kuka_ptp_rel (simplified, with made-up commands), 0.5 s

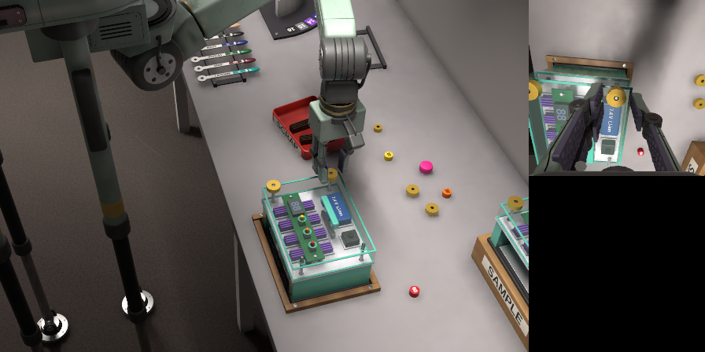R joints -17 109 77 119 68 91 -19, 504 -292 136, 0 0 -100, 100 8 0, 33. Torso joints 617. Base. Camera 110 -1181 1135, 20 66 -73, 96 -28 0

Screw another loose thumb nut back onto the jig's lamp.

PTP_REL {A1 1.59, A2 2.49, A3 3.76, A4 -10.60, A5 -0.46, A6 -0.17, A7 -10.88}
GRIP(36.2)
